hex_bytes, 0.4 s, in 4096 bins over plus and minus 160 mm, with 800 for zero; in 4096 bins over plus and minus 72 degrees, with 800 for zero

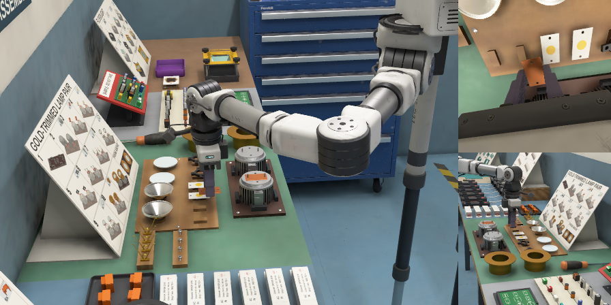R -63 687 1248, 0 100 1, -14 -1 99, 29. Base. Camera 741, -1 43 90, 100 2 0

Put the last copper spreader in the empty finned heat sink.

577B0E6CE80880082CCF5800800800
